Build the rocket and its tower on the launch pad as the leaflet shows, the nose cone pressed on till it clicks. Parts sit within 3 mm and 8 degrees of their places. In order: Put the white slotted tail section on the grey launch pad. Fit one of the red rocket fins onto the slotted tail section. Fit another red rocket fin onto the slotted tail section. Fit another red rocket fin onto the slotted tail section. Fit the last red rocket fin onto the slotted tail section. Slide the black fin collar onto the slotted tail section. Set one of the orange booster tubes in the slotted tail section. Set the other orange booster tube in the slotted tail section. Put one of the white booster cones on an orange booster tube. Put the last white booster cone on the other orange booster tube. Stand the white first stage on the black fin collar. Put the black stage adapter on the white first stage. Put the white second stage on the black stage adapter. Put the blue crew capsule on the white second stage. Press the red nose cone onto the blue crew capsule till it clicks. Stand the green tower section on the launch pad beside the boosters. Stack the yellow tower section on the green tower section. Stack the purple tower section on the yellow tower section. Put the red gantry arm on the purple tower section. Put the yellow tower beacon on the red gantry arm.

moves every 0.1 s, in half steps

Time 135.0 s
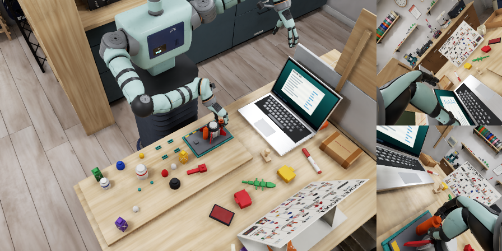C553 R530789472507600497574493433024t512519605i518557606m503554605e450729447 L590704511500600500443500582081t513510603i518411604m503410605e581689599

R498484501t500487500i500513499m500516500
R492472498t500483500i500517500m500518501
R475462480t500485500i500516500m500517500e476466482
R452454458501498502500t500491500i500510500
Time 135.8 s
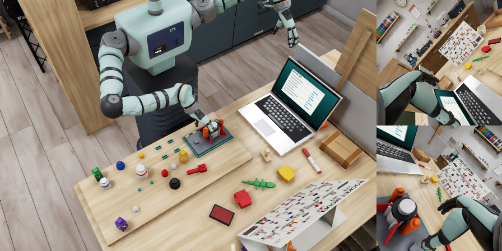C553 R508779451504600497578495437067t512499605i518579606m503579605e424719437 L590704511500600500443500582081t513510603i518411604m503410605e581688599

R400506416501492502500
R402512416499492502500e383480507
R402524416500492500500e397480515
R409534420500494500500
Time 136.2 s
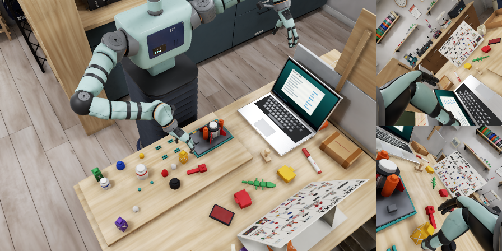C553 R486783432504600498582495442067t512499605i518579606m503579605e398715438 L590704511500600500443500582081t513510603i518411604m503410605e581689599

R424546433500496500500
R444552452500496500500
R466544473
R484530489
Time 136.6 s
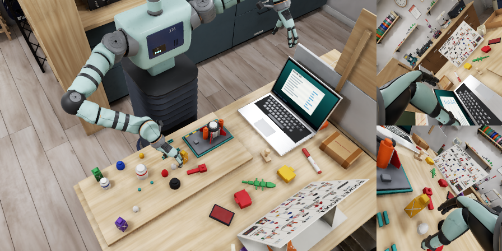C553 R476793422504600498583495444067t512499605i518579606m503579605e389717441 L589704511500600500443500582081t513510603i518411604m503410605e581689599

R496514499
hold
hold
hold
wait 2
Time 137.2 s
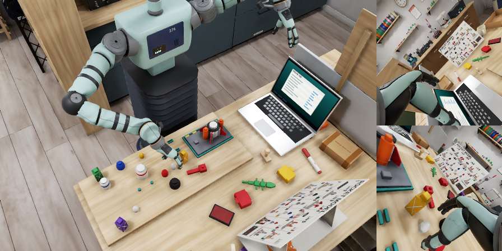C553 R476795422504600498583495444067t512499605i518579606m503579605e389718441 L590704511500600500443500582081t513510603i518411604m503410605e581689599

R499498502
R501498502
hold
hold
hold
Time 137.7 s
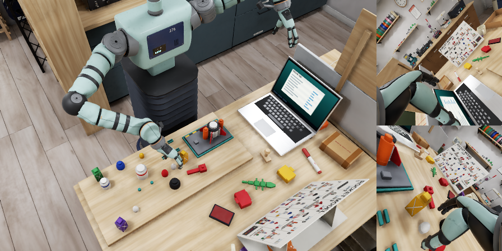C553 R476795422504600498583495444067t512499605i518579606m503579605e389718441 L590704511500600500443500582081t513510603i518411604m503410605e581689599

R498512499t501504500i500496500m500494500
R498528499t501510500i500490500m500489500
R498534499t500510500i500489500m500488500
R500532500t500510500i500490500m500488500
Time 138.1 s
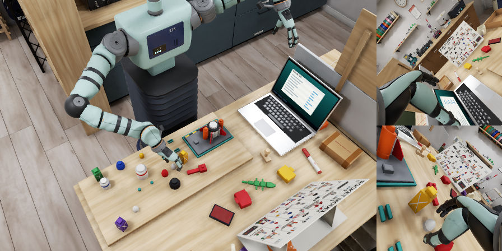C553 R476801422504600498583496444048t513508605i518569606m503568605e390722441 L590704511500600500443500582081t513510603i518411604m503410605e581689599

R499524502t500510500i500489500m500488500
R498514501t500510500i500488500m500488500
R498506501t500510500i500487500m500489500
Rt500511500i500493500m500495500
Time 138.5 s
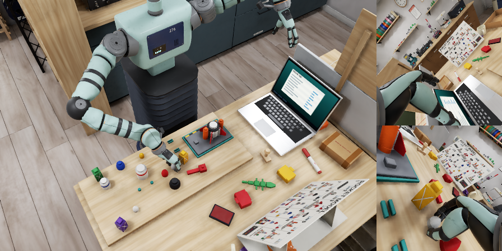C553 R476805422504600498583496444022t513520605i518555606m503554605e391725441 L590704511500600500443500582081t513510603i518411604m503410605e581689599

Rt500505500m500499500
Rt500504498i500495498m500498499
R499494502t501507497i500491497m500496499
R499482502t501509497i500490497
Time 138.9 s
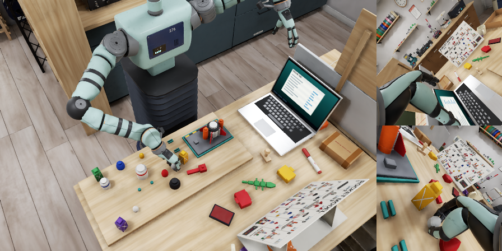C553 R476804422504600498583496444017t513522604i518553605m503551605e391725441 L590704511500600500443500582081t513510603i518411604m503410605e581689599

R499464502t501510498i500492498
R502432507500498500500t501510498i499492498m500498499
R511404514500496500500e499432496
R526392531500494500500
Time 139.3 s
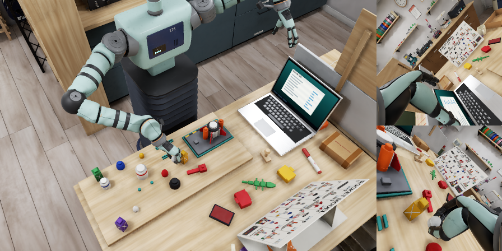C553 R478788424504600497584495446016t513523604i518553606m503550604e389716441 L589703511500600500443500582081t513510603i518411604m503410605e581689599

R544396549500494500500
R563420567502492501500
R580448582501492502500
R587478591499492502500
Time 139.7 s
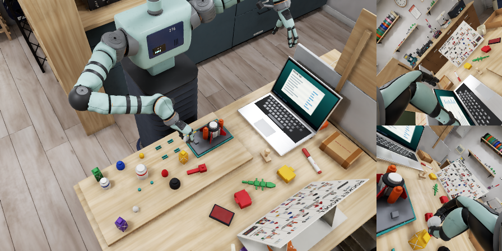C553 R494773440503600498587496451016t513523604i518553606m503550604e399709438 L590704511500600500443500582081t513510603i518411604m503410605e581689599

R587500591500492500500e603520485
R579518584501494498500e602526493
R567528575501496498500e590534500
R545524553
